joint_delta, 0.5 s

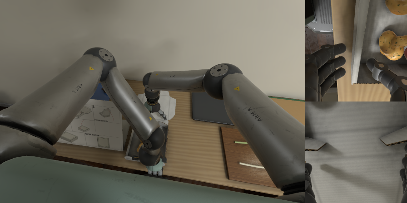R joints 83 -11 -123 61 -59 11 77, 515 73 35, -5 0 -100, 1 100 0, 126, tips 0 -82 141, 23 81 143, 0 81 143, -23 81 143. L joints 85 1 -131 125 -51 -35 25, 254 6 44, 8 -15 -99, 100 0 8, 34, tips 0 26 145, 23 -25 147, 0 -25 147, -23 -25 146. Torso joints 931. Base. Head 9 54. Camera 128 12 747, 57 9 -82, 15 -99 0

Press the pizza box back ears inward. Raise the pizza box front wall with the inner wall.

R501517514555496468528500t500500500i500500500m500500500r500500500 L500500500500500500500482t500491500i500509500m500510500r500508500 B500500500
